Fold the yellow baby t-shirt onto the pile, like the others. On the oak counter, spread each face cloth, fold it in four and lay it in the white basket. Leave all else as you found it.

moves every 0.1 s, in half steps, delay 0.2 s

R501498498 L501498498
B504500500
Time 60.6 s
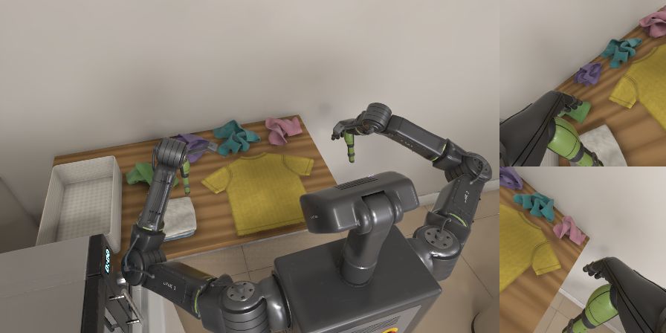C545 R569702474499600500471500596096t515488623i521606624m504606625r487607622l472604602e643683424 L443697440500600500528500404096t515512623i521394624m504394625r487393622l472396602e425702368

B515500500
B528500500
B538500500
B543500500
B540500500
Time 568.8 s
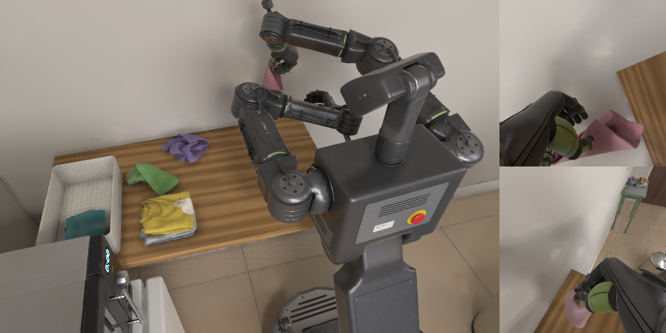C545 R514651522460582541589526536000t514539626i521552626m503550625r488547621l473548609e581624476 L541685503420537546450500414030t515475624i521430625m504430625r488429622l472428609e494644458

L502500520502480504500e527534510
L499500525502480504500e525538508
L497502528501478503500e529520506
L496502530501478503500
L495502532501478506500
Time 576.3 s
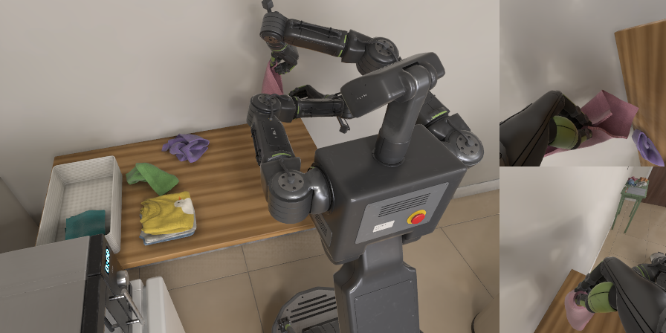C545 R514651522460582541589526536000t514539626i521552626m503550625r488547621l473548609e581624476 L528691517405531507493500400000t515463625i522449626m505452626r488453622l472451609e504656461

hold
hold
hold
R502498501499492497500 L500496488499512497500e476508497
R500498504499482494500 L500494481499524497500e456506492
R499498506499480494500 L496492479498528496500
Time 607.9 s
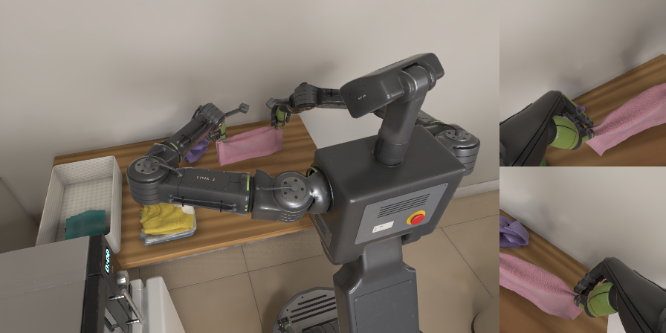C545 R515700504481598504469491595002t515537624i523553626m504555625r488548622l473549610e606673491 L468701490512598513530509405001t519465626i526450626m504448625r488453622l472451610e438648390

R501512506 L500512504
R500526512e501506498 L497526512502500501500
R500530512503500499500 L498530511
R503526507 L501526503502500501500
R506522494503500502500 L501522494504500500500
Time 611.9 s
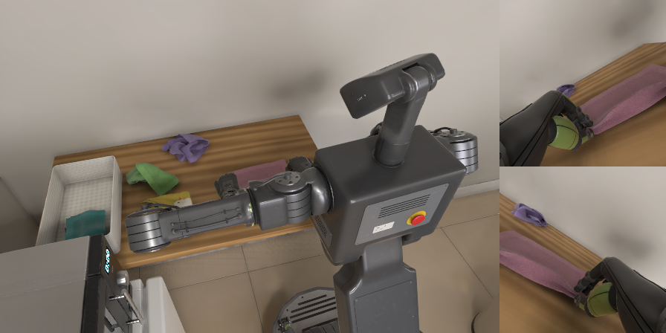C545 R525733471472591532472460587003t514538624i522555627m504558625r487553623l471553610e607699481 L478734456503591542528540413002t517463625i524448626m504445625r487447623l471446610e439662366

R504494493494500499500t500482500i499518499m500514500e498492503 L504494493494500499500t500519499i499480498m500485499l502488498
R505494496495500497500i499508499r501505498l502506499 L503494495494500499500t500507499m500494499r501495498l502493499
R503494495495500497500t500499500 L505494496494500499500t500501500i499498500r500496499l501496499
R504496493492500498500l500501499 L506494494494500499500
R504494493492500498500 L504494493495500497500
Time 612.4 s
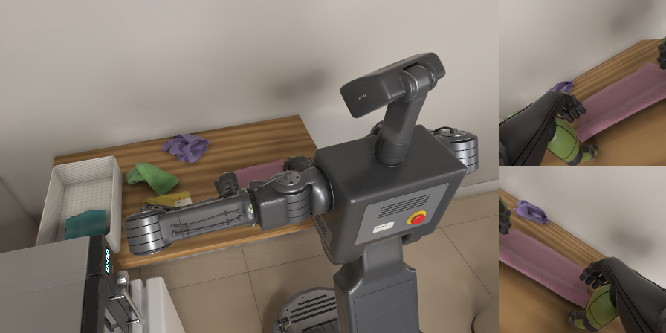C545 R526733470475593527471466589058t515510624i521583626m504582626r488582622l472585610e607698481 L479733455505593536529533410057t515490624i521417625m504418625r488418622l472416610e439661364

R503494495494500499500 L503494495493500496500
R503496495496500500500 L503494495494500499500
hold
R503498499498500499500
hold
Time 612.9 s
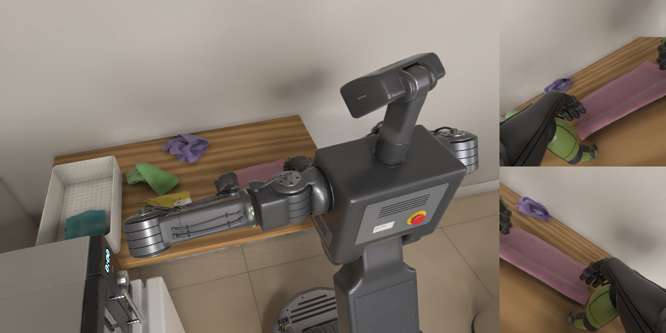C545 R526732468476595522471472591058t515511624i521583625m504583626r488584621l472585609e607698481 L479732454507595531529528409057t515489625i521417626m504417625r487417621l472415609e440660363

hold
R503482502497496498500 L501480503490510501500t500506500i500494500m500494500r500494500l500495500
R504464505493494496500 L500462504482520503500t500513500i500487500m500487500r500487500l500489497
R506460506490494496500 L503456507482524503500
R506466506490492494500 L505464508485526502500l500495498
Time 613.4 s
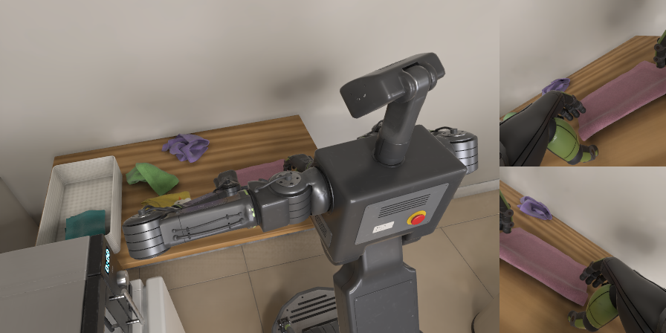C545 R527730469477596519468474591058t515511624i521583625m504583626r488584621l472585609e607698482 L479730454507596526525523406064t515493625i521413626m504414625r487413622l472411609e440659362

R506470509493492493500 L505474508487528502500
R508474510494494494500e508476514 L505480508491528504500
R512478512496494495500 L506484509495528504500
R515480514499492494500 L511488509497530505500
R520480517501492494500 L514488511497530505500
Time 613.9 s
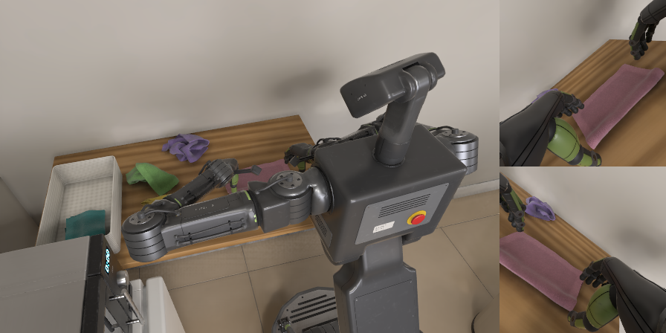C545 R528722471482598510461483591058t515511624i521583625m504583626r488584621l472585609e610692485 L479722456509599512499512401083t515502625i521404626m504405625r487404622l472403606e440658360

R523482519501492494500 L517488515495530504500
R526484523501494494500 L517490515495530504500
R526486526500494493500 L518490516498530503500
R528486524500492493500 L518492516498530503500
R528486524501492494500 L518494516497530505500
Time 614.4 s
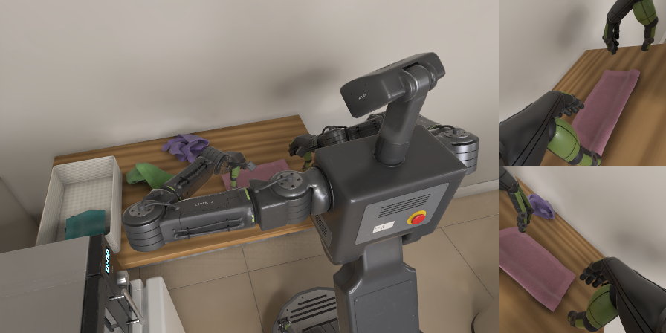C545 R533718476486599510455485588058t515511624i521583625m504583626r488584621l472585609e617687488 L482720460508599507474509404083t515502625i521404626m504405625r487404622l472403606e439658366

R526488526500494496500 L518494516495530504500
R526488526499494494500 L519494514495530504500
R525488525499492494500 L519496514498528503500
R523490524500492496500e535478505 L518498516501528503500
R523490524499492497500 L519498514501530503500
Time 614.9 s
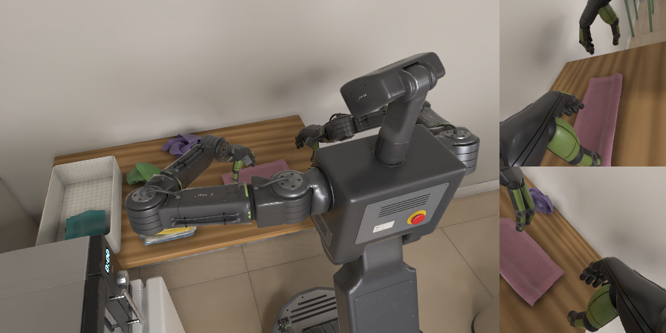C545 R541714484492599509447489584058t515511624i521583625m504583626r488584621l472585609e627682490 L487719465505600501445504417083t515502625i521404626m504405625r487404622l472403606e437658377

R526490523498492499500 L519498514501530503500e500496542
R525490525500492500500 L519500514501530503500
R523492524500492500500 L521500515501530503500
R522492525500492500500 L522500514501530503500
R522492525500492500500 L521500515501530503500
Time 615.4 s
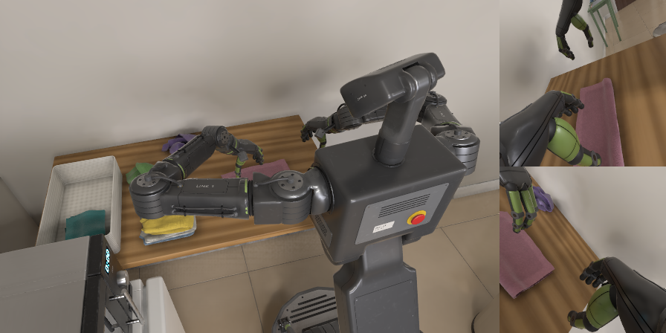C545 R547712491494599508440490580058t515511624i521583625m504583626r488584621l472585609e637677490 L492719469503600500424502436083t515502625i521404626m504405625r487404622l472403606e437658388

R522492525500492500500 L523500516501530503500
R522494525498492499500 L523502516501530503500
R524494526498492499500 L523504516499528502500
R522494525500492500500 L524504515500526500500
R512496515 L516502508502516501500
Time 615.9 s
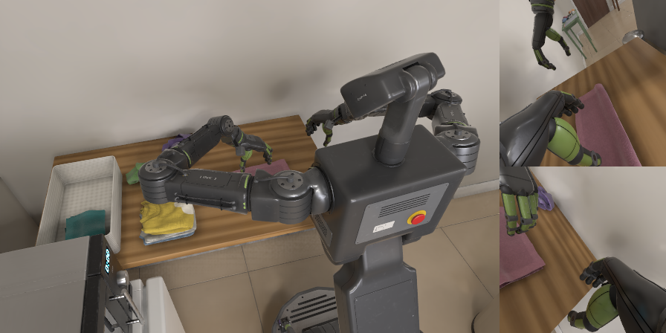C545 R552711498494600507434491575058t515511624i521583625m504583626r488584621l472585609e647675488 L497720474501600500408501460083t515502625i521404626m504405625r487404622l472403606e439660400

hold
R502498497
L499496497500500500500
R501498498
hold
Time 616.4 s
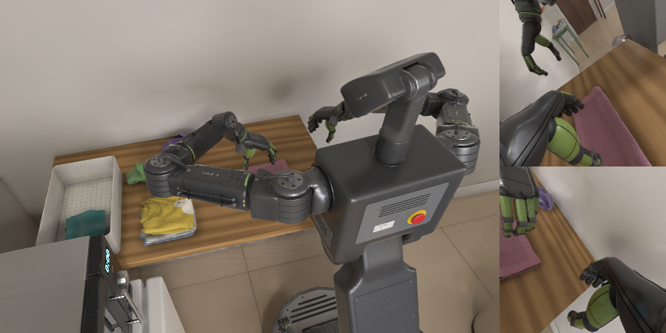C545 R554710501493600506432491573058t515511624i521583625m504583626r488584621l472585609e651673487 L500721476500600500405500469083t515502625i521404626m504405625r487404622l472403606e441661406

L503502499
L502514497
L503528495
L504536493e503510507
L504536493e503508507
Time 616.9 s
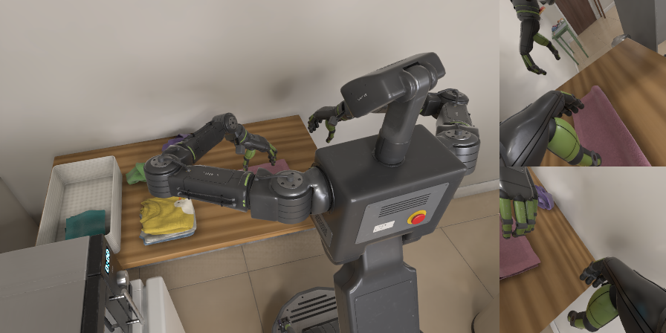C545 R554710501493600506432491573058t515511624i521583625m504583626r488584621l472585609e651673487 L500723475500600500405500469083t515502625i521404626m504405625r487404621l472403606e441661406

L503534495e502512504
L503534495e502514504
L503520495
hold
hold
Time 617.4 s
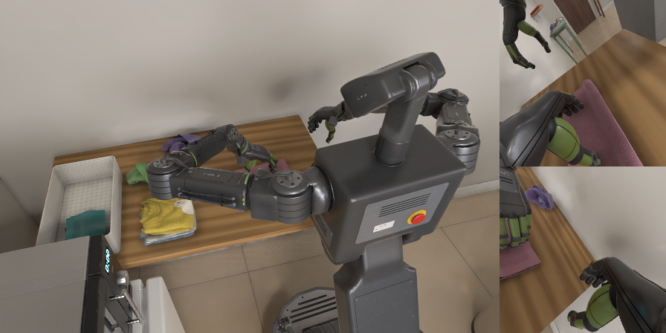C545 R554710501493600506432491573058t515511624i521583625m504583626r488584621l472585609e651673487 L501733474500600500405500470083t515502625i521404626m504405625r487404622l472403606e441664407

hold
L501504498
L501508498
L501510498
L501510498
hold
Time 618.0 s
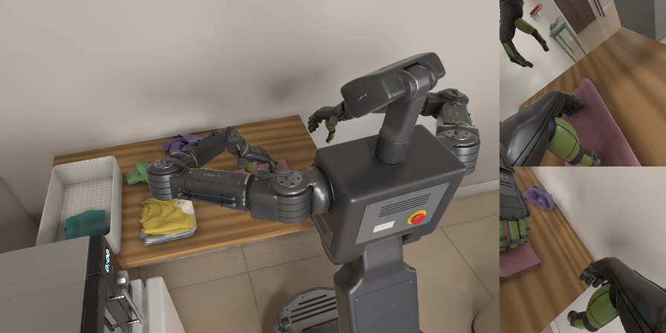C545 R554710501493600506432491573058t515511624i521583625m504583626r488584621l472585609e651673487 L501734474500600500405500469083t515502625i521404626m504405625r487404622l472403606e441665407

hold
hold
L501502498
L501504498m500499501
hold
hold
